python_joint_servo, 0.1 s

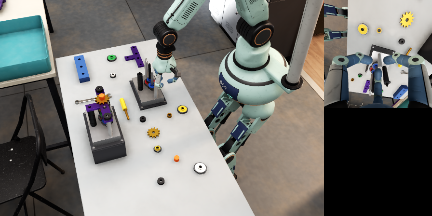R joints 6 13 120 0 39 18, 389 -42 163, 0 -1 -100, 91 -41 1, 28, tips 0 -22 132, 19 11 132, -19 11 132. Torso joints 275. Base. Camera 899 843 1147, -33 -58 -75, -87 49 1
arm.servo_j([0.099, 0.223, 2.096, 0.005, 0.682, 0.321])
arm.gripper.move(0.028)
arm.move_thumb(0.000, -0.022, 0.132)
arm.move_index(0.019, 0.011, 0.132)
arm.move_middle(-0.019, 0.011, 0.132)
torso.move(0.275)
base.move(0.000, 0.000, 0.000)

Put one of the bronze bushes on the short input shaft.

arm.servo_j([0.012, 0.296, 2.127, -0.003, 0.575, 0.492])
arm.gripper.move(0.025)
arm.move_middle(-0.018, 0.011, 0.132)
